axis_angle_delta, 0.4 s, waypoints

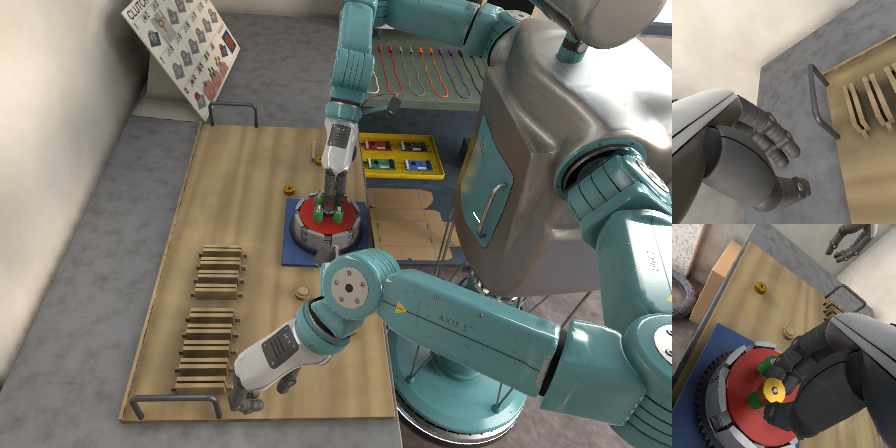R 431 22 960, -2 -3 -100, 30 95 -3, 15, tips 11 31 124, 24 63 125, 7 60 124. L 538 418 970, 0 0 -100, -91 -42 0, 21, tips 15 -29 125, 23 -64 126, 7 -65 126. Base. Camera 508 676 1552, -8 -69 -72, -100 4 8

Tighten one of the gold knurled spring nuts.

right position: -0.2 0.1 0.0; rotation: -0.02 -0.03 -1.00 42.6; gripper: 0.0; thumb: 0.9 1.1 -0.3; index: -0.1 -0.6 -0.2; middle: 0.0 -0.3 -0.1
left position: 0.0 0.0 0.0; gripper: 2.1; thumb: 0.0 0.0 0.0; middle: 0.0 0.1 0.0
base: 0.0 0.0 0.0
